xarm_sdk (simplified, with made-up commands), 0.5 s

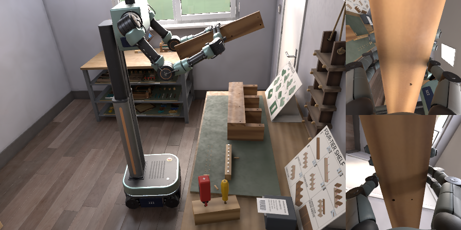R 583 -4 1325, 17 99 -1, -34 7 94, 93, tips 0 -58 145, 12 52 146, -12 52 146. L 547 18 1307, -17 -98 0, -34 6 94, 93, tips 0 56 146, 12 -54 147, -12 -54 147. Base. Camera 408 -1711 1784, -9 86 -51, 99 4 -10
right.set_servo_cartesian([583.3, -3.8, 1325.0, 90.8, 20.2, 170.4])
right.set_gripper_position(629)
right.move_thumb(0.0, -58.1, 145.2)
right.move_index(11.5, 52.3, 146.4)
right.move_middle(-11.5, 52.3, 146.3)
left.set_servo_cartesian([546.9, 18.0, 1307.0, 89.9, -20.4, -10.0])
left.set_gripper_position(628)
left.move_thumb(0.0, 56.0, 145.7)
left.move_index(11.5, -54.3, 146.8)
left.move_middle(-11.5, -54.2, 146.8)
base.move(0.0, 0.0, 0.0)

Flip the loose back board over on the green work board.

right.set_servo_cartesian([582.2, -7.7, 1326.2, 90.5, 20.1, 170.4])
right.set_gripper_position(528)
right.move_thumb(0.0, -14.2, 140.2)
right.move_index(11.5, 21.1, 143.8)
right.move_middle(-11.5, 21.0, 143.7)
left.set_servo_cartesian([545.9, 14.2, 1307.8, 90.0, -20.4, -10.1])
left.set_gripper_position(527)
left.move_thumb(0.0, 15.9, 140.1)
left.move_index(11.5, -21.3, 143.9)
left.move_middle(-11.5, -20.2, 143.8)
base.move(0.8, -126.1, -15.4)
